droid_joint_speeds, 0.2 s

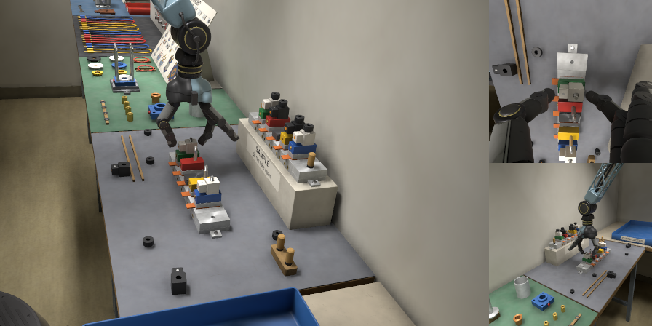R joints 27 37 4 109 -5 34 4, 639 -247 107, 1 0 -100, 92 -39 1, 57, tips 0 -41 176, 30 118 163, 0 39 178, -30 121 160. Torso joints 530. Camera -73 -1199 681, 62 63 -47, 74 -66 9

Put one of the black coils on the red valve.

[-0.11, -0.24, -0.13, 0.14, 0.15, 0.08, 0.40, 0.62, 0.000, 0.000, 0.000, 0.000, 0.000, 0.000, 0.000, 0.000, 0.000, 0.000, 0.005, -0.003, 0.000]
